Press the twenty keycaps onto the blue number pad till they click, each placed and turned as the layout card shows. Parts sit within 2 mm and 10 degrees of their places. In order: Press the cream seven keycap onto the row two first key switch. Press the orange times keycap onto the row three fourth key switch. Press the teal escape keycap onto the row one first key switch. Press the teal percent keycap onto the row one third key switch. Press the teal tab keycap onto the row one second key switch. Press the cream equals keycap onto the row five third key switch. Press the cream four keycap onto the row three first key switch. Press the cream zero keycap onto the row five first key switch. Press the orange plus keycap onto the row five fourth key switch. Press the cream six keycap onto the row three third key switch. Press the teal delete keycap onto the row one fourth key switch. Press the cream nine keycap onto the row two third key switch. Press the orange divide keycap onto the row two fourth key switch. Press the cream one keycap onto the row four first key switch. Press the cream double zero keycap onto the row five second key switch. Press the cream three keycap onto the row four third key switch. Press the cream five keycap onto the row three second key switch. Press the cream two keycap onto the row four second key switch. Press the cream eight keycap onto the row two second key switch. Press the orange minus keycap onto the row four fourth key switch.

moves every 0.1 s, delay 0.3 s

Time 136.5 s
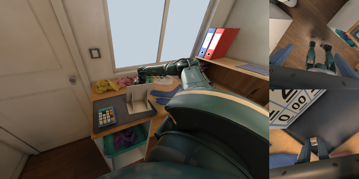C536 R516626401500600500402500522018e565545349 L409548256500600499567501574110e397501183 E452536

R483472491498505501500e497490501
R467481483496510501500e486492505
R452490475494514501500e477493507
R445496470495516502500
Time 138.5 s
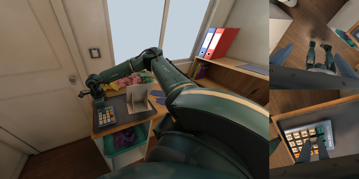C536 R453615345500600500464500593018e524535351 L409548256500600499567501574110e397501183 E452536

R500503500
R500506501e499500500
R500506500e499500500
R500505500e500501500
R500504500e500502500
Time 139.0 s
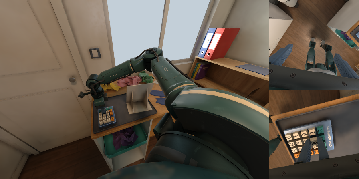C536 R453616346500600500464500593018e524535351 L409548256500600499567501574110e397501183 E452536

R500502500e500501500
R500501500e500500500
Re501499500
hold
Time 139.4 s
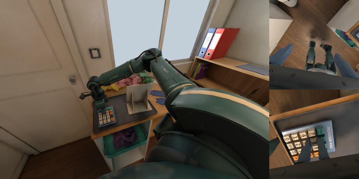C536 R453618346500600500464500593018e523536351 L409548256500600499567501574110e397501183 E452536

hold
R500500500
R500499500
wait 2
R500501500
R500502500
hold
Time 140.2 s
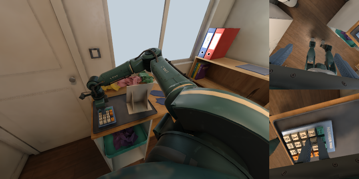C536 R453618346500600500464500593018e523535351 L409548256500600499567501574110e397501183 E452536

hold
R500501500500500500514
R500501500500500500503
R500500499
R500497500
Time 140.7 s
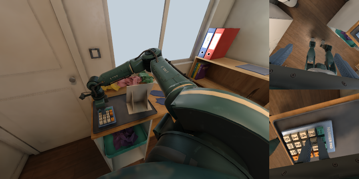C536 R453618346500600500464500593019e523535351 L409548256500600499567501574110e397501183 E452536

R500496500
R500497500
hold
hold
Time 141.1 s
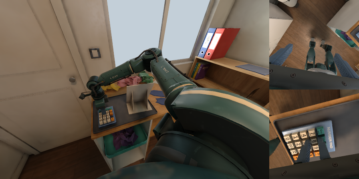C536 R453617346500600500464500593021e523535351 L409548256500600499567501574110e397501183 E452536

R500500500500500500479
R500500500500499500500
hold
R500501500
R500503500
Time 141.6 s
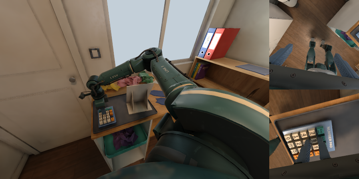C536 R453617346500600500464500593013e524535351 L409548256500600499567501574110e397501183 E452536

R500505500
R500505500
R500505500
hold
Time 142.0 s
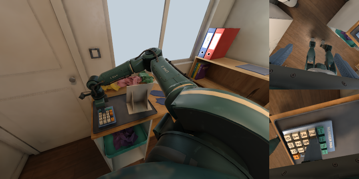C536 R453618346500600500463500593000e523535351 L409548256500600499567501574110e397501183 E452536

hold
R500505500
hold
R500504500
R500500500
R500495500
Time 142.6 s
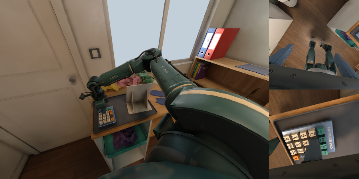C536 R453618346500600500463500593000e523536352 L409548256500600499567501574110e397501183 E452536

R500488500
R500483500500500501530
R500487500
R500494500
hold
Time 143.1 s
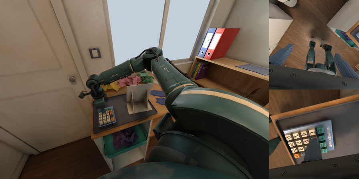C536 R453614346500600500463500593003e524534351 L409548256500600499567501574110e397501183 E452536

hold
hold
hold
Re495488497
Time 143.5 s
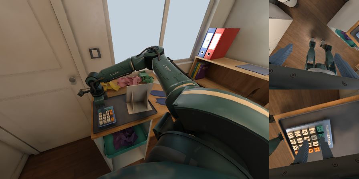C536 R453612346499600500463500593030e525533351 L409548256500600499567501574110e397501183 E452536

Re492481495
R499499500e490477493
Re489478492
Re489478491
Re490480491
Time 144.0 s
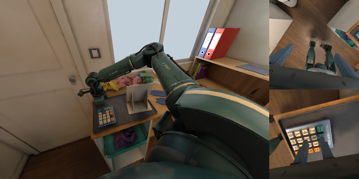C536 R453613346500600500463500593030e522527350 L409548256500600499567501574110e397501183 E452536

hold
hold
R500500501
hold
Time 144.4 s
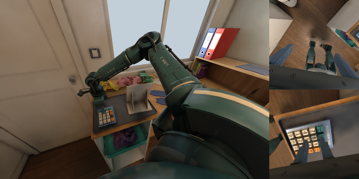C536 R453612346500600500463500593030e519519346 L409548256500600499567501574110e397501183 E452536

R500500500
R502500502
R510500513500503499500e513508506
R520500526500507498500e525516511
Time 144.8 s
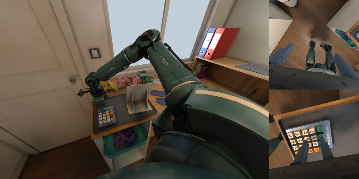C536 R453612346500600500463500593030e519519346 L409548256500600499567501574110e397501183 E452536

R531501539500510498500e537526514
R538501548501512498500e544529512
R542501552501513497500e541528508
R543500551501515496500
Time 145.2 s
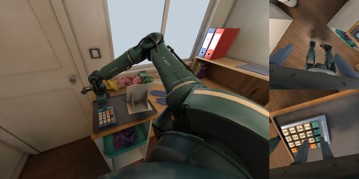C536 R461612356502600500471500596030e528526350 L409548256500600499567501574110e397501183 E452536

R544500549500517496500
R545500549500520497500
R547500547500524497500
R549500545500527496500e515509499
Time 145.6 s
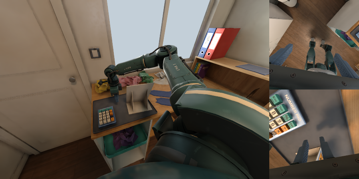C536 R476612375506600500489500599030e542534352 L409548256500600499567501574110e397501183 E452536

R548500544500532496500e508510500
R546500542500536497500
R544500539500539498500
R538502532499538498500
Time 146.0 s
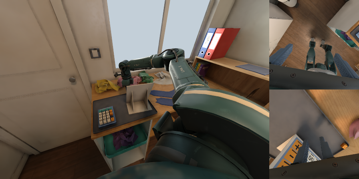C536 R499612397510599496532501595030e548538352 L409548256500600499567501574110e397501183 E452536

R526507521500528498500
R513511511500515499500
R504509505
R501505502501501500500
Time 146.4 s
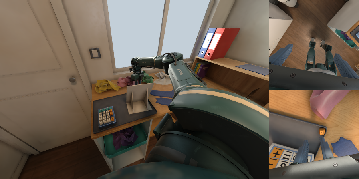C536 R514613410509599489573501568030e546542353 L409548256500600499567501574110e397501183 E452536

R499502500501500500500
R500500500
hold
hold
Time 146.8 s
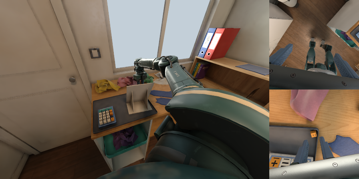C536 R516616412509599489578500562030e545544353 L409548256500600499567501574110e397501183 E452536

R500509500500500500492
R499518500
R499521500
R499517501
R500510500
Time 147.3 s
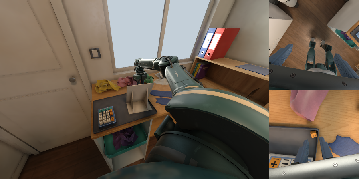C536 R516619412509599489579500562022e544546353 L409548256500600499567501574110e397501183 E452536

hold
R497501497
R494500495
R492500494
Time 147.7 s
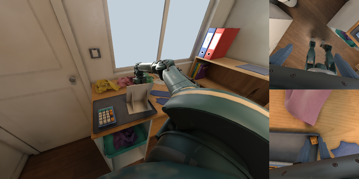C536 R516625412509599489579500562022e542548353 L409548256500600499567501574110e397501183 E452536

R492500494
R495502496
R498503499
hold
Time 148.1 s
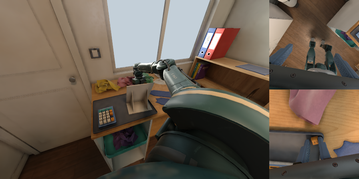C536 R513625410509599489578500562022e543547353 L409548256500600499567501574110e397501183 E452536

hold
R500501500
R500501500500500500494
R500500500
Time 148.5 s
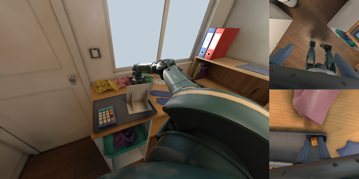C536 R512626409509599489578500562022e543547353 L409548256500600499567501574110e397501183 E452536

hold
R500500500500500500497
hold
hold
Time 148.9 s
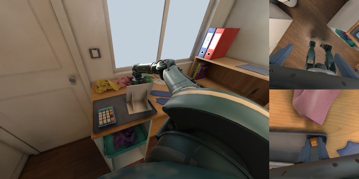C536 R512626409509599489578500562018e543548353 L409548256500600499567501574110e397501183 E452536

R501485500
R500471500500501500500
R493467494500510501500
R482472487501522501500
R470481480502536500500e508483497
R459489473502546500500e503485498
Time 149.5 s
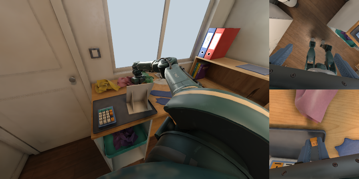C536 R511616409507599489582500558018e546543353 L409548256500600499567501574110e397501183 E452536

R450495469502551501500
R445499468501551500500
R444503466500547500500
R444504463499543501500
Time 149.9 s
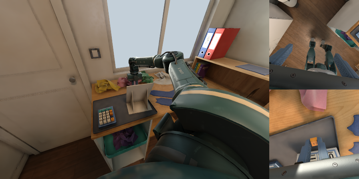C536 R498611400501599489600500509018e547537352 L409548256500600499567501574110e397501183 E452536

R449504458498537501500e479493500
R453502453498533502500e482490499
R459500449498529502500e486493499
R464499446498526502500e489496499
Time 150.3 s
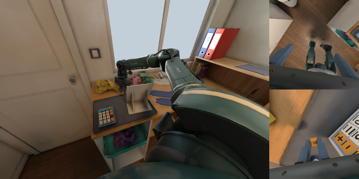C536 R475612384494599491584500446018e539535353 L409548256500600499567501574110e397501183 E452536

R470499442498525502500e490496499
R480499441499523502500e492491498
R504500449500517501500
R527502459500510499500
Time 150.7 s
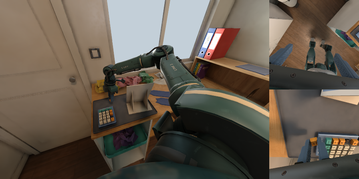C536 R458612362488599492555500417018e533532352 L409548256500600499567501574110e397501183 E452536

R533505474
R528509485
R516508494e515510501
R507506499e507510501
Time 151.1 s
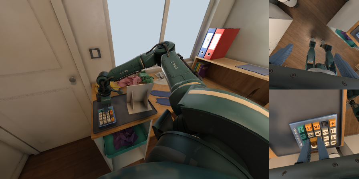C536 R463613341486599495536500407018e540529352 L409548256500600499567501574110e397501183 E452536

R502503501500500499500e502507501
Re501503501
hold
hold
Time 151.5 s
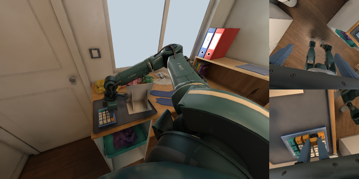C536 R468615339487599495537500407018e544532352 L409548256500600499567501574110e397501183 E452536

hold
hold
R500502500
R500505500499500501500
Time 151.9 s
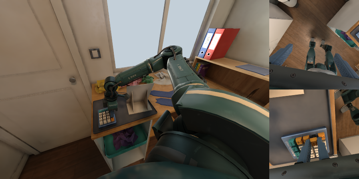C536 R468616339487599495536500407018e544533352 L409548256500600499567501574110e397501183 E452536

R501506500
R501504500
R500503500
R500503500
